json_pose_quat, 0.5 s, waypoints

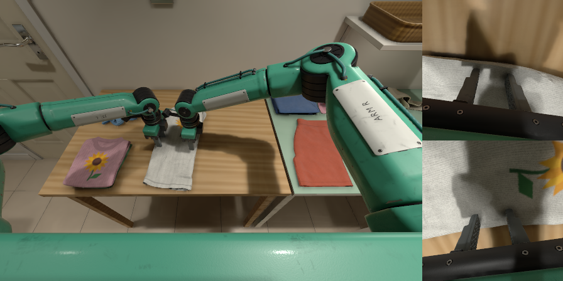R 555 77 22, -1 1 -100, 99 -11 -1, 40. L 571 214 21, 0 0 -100, 99 -11 0, 40. Base. Head 0 53. Camera 130 2 601, 60 0 -80, 0 -100 0
{"right": {"position": [0.555, 0.077, 0.022], "rotation": [0.008, -0.745, -0.667, 0.002], "gripper": 0.040}, "left": {"position": [0.571, 0.214, 0.021], "rotation": [0.001, 0.744, 0.668, 0.001], "gripper": 0.040}, "base": [0.000, 0.000, 0.000], "head": [-0.001, 0.921]}

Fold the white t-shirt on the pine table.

{"right": {"position": [0.555, 0.077, 0.016]}, "left": {"position": [0.571, 0.213, 0.015]}, "head": [-0.003, 0.921]}
